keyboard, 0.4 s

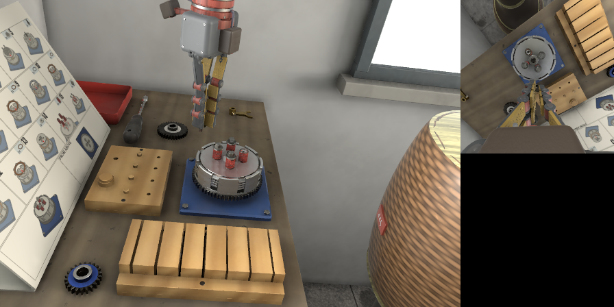R -16 297 566, -1 100 0, -49 0 -87, 6. Base. Camera 1256, 6 55 84, 99 -12 0

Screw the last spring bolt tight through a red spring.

> d66 f2 s20 x6
